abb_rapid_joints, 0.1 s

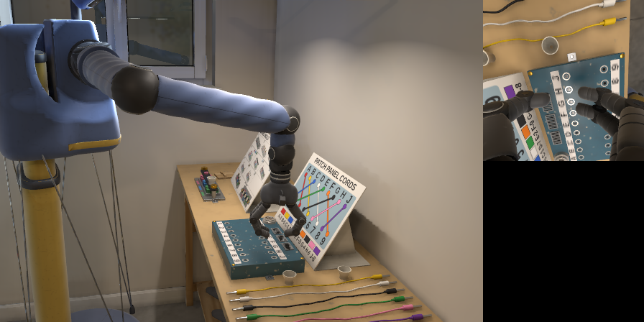R joints 105 95 -118 95 -77 -2 -61, 473 -827 968, -1 1 -100, -88 48 2, 43, tips 0 -34 159, 15 32 160, -15 32 160. Torso joints 847. Base. Camera -225 -1920 1566, 45 85 -27, 89 -46 2
MoveAbsJ [104.9,94.7,-118.2,95.1,-77.3,-2.0,-61.2], vmax, fine, tool0;
g_MoveTo 43.3;
Set_thumb [0.0,-33.7,158.5];
Set_index [15.2,32.3,159.9];
Set_middle [-15.2,31.9,160.4];
Set_torso [846.9];
Set_base [0.0,0.0,0.0];

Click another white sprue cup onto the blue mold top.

MoveAbsJ [102.5,94.2,-117.8,89.2,-75.0,-1.0,-74.0], vmax, fine, tool0;
g_MoveTo 43.6;
Set_thumb [0.0,-33.9,158.6];
Set_index [15.2,32.4,159.8];
Set_middle [-15.2,32.0,160.3];
